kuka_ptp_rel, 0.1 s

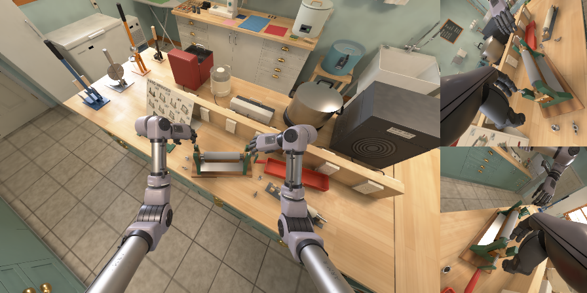R joints 29 4 97 43 -106 -73, 558 -192 276, 22 0 -98, 5 100 1, 47, tips 15 16 124, 23 76 126, 5 80 125, -14 78 122, -35 78 109. L joints 36 -2 86 31 -98 -68, 614 170 277, 20 6 -98, -25 97 0, 48, tips 15 -15 124, 23 -79 126, 5 -78 125, -14 -78 122, -35 -78 109. Torso joints 796. Base. Head 0 60. Camera 227 0 902, 50 0 -87, 0 -100 0

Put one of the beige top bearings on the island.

R: PTP_REL {A1 1.57, A2 -1.55, A3 -3.65, A4 -1.79, A5 0.74, A6 -1.23}
R: GRIP(42.7)
R: SET_thumb({thumb_x 0.2, thumb_y 5.6, thumb_z 0.0})
R: SET_index({index_x -0.2, index_y -2.7, index_z 0.0})
R: SET_middle({middle_x 0.0, middle_y -2.9, middle_z 0.0})
L: PTP_REL {A1 -0.08, A2 -1.08, A3 -0.81, A4 -0.42, A5 -1.00, A6 -2.32}
L: GRIP(43.3)
L: SET_thumb({thumb_x 0.0, thumb_y 4.8, thumb_z 1.0})
L: SET_index({index_x -0.1, index_y -1.1, index_z 1.0})
L: SET_middle({middle_x 0.0, middle_y -1.4, middle_z 1.0})
